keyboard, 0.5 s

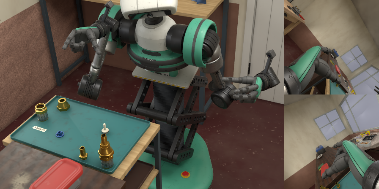R -247 673 1262, 8 22 -97, -94 -30 -14, 72, tips 15 -12 123, 15 105 124, 6 43 75, -10 40 66, -21 39 60. L 256 790 1163, -98 -15 -15, -17 13 98, 96, tips 15 12 123, 23 -106 124, 6 -106 125, -10 -40 66, -22 -39 60. Base. Camera 1019, -3 57 82, 100 6 0

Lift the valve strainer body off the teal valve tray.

L> a96 f10 s70 i14 e4 j8
